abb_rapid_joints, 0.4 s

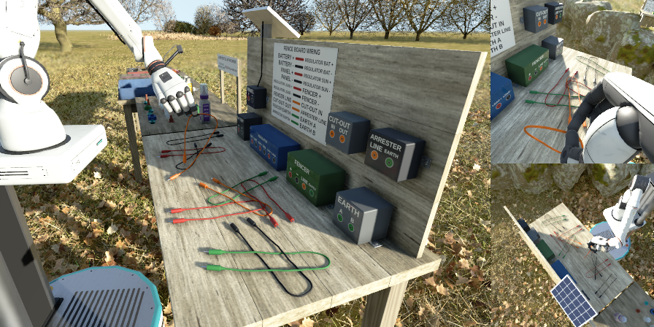R joints -51 11 128 143 -66 5, 483 238 204, 39 16 -91, 36 -93 0, 0, tips 25 58 155, 26 74 157, 9 64 89, -14 61 79, -31 59 72. Torso joints 591. Base. Camera 587 -822 495, 7 91 -42, 100 -8 0
MoveAbsJ [-50.8,11.5,127.9,142.8,-66.3,4.7], vmax, fine, tool0;
g_MoveTo 0.0;
Set_thumb [24.8,57.6,154.7];
Set_index [26.4,74.1,157.5];
Set_middle [9.4,64.3,89.1];
Set_ring [-14.1,60.6,79.3];
Set_little [-31.0,59.2,72.0];
Set_torso [590.7];
Set_base [0.0,0.0,0.0];

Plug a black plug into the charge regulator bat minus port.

Set_thumb [28.9,82.6,138.9];
Set_index [32.6,49.2,139.5];
Set_middle [9.3,64.5,89.3];
Set_ring [-14.3,60.5,79.5];
Set_little [-30.4,59.2,71.9];
